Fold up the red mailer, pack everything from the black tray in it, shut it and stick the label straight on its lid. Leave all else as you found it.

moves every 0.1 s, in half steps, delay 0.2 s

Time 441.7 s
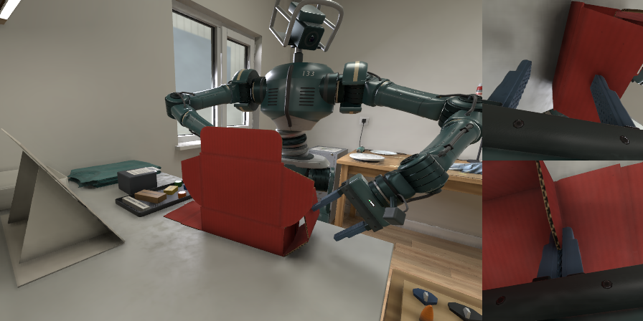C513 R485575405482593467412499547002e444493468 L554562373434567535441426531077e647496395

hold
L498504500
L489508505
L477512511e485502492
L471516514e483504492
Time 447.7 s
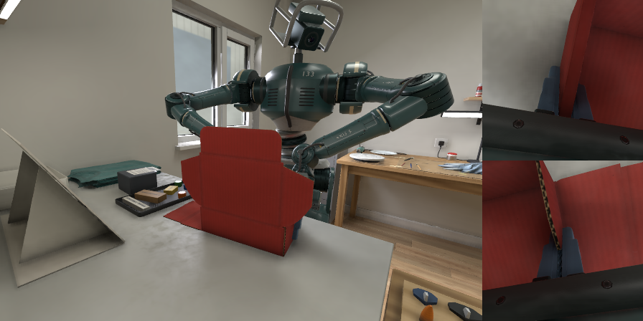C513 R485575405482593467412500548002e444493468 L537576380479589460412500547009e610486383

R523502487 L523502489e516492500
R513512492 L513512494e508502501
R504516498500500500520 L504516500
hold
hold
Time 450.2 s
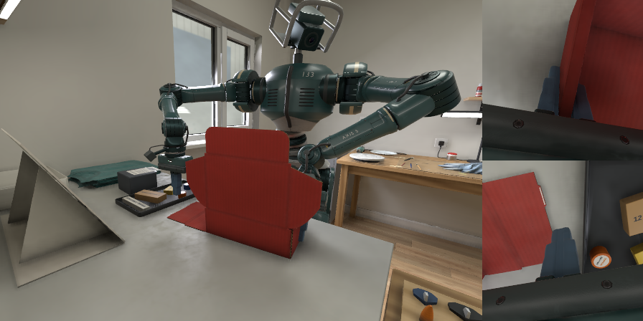C513 R451566427500600500412500547000e431483493 L540576378479589460412500547009e613485383

R504530498
R506556497
R506558497
R504542498
R502530498e505506489
R502522498
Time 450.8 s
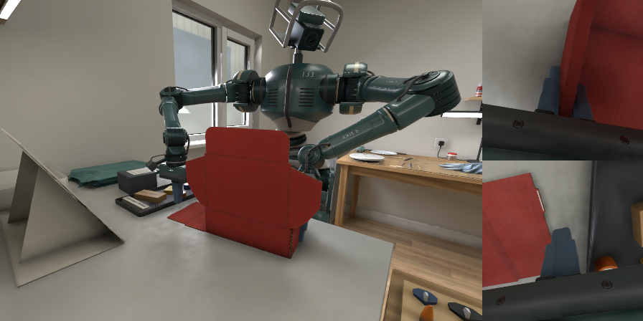C513 R452574427500600500412500547000e432486490 L540576378479589460412500547009e613485383

R507512493
R515506492
R515502492 L500514502
hold
R504500498497500494500
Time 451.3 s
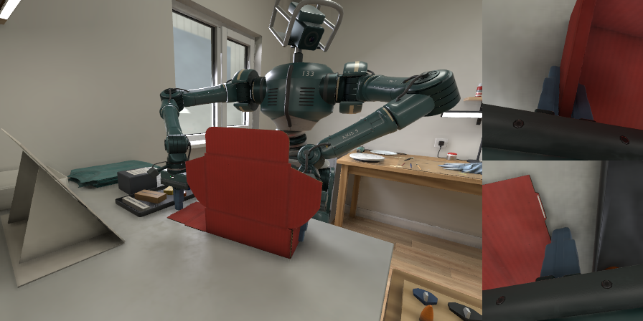C513 R453578426499600500412499547000e433488488 L540576378479589460412500547009e613485383

R504498498495500491500
R504494498492500485500
R506488497489500479500
R506486497486500471500
R508484497484500470500
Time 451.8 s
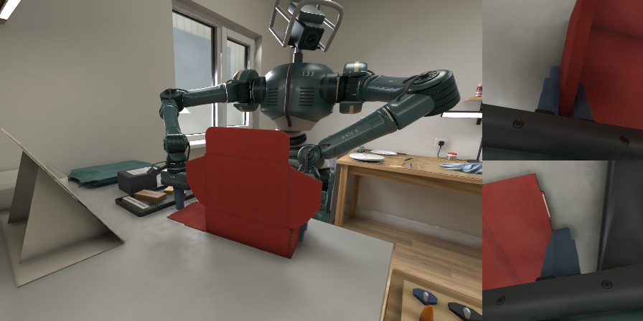C513 R454578426505600497412506547000e433488490 L540576378479589460412500547009e613485383

R509484495484500470500
R515480492486500471500
R521478487489500477500
R528476484490498483500
R538474479490498481500
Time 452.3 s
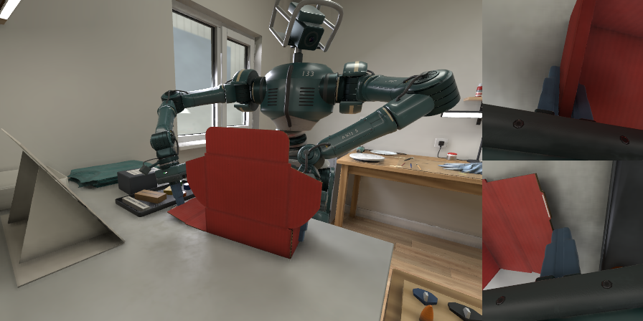C513 R455574425529594485417533545000e431489500 L540576378479589460412500548009e613485383

R547476474487500475514
R547490474487500475500
R538502479489500477527
R530504484490500481500
R530498484492500483523
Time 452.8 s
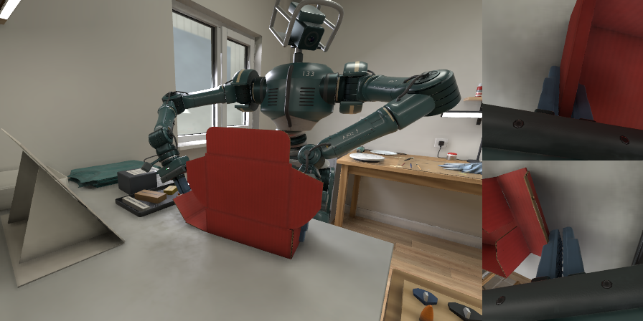C513 R463568421545586475424551540008e431491502 L541576378479589460412500548009e613485383

R523488487492500485500
R513476492492500483518
R511468493492500483500
R515472492492498483516
R523480487492498485500
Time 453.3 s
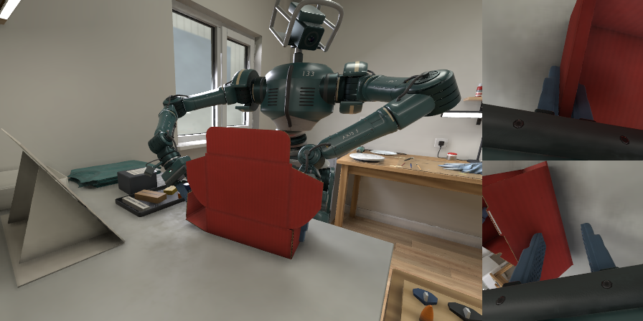C513 R469565418557576469433565536048e432494503 L541576378479589460412501547009e613485383

R526492485495500489510
R526506485
R523516487500500498516
R513516492500500500500
hold
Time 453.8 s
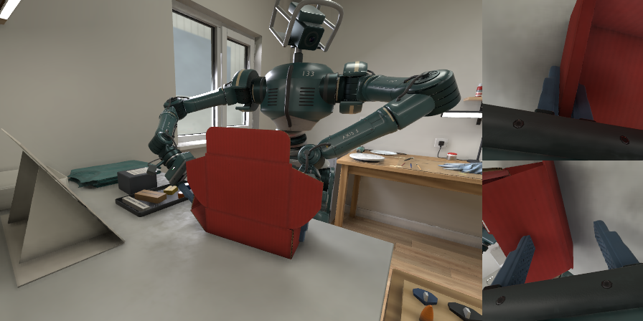C513 R474561415565567465441574532072e432496502 L541576378479589460412501547009e613485383

hold
R502502498
R511506493
R521510487
R526514485
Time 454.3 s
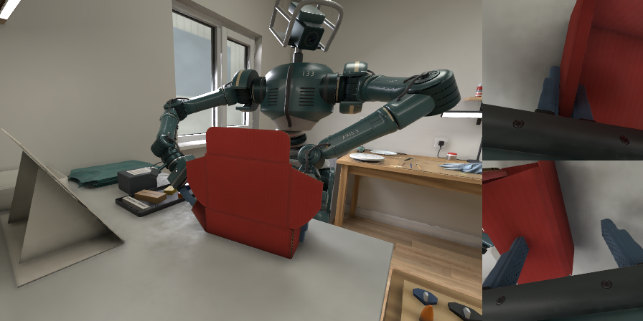C513 R476563414566567465441574532088e433497501 L541576378479589460412501547009e613485383

R526514485
R517512490
hold
hold
R500502500500500500470
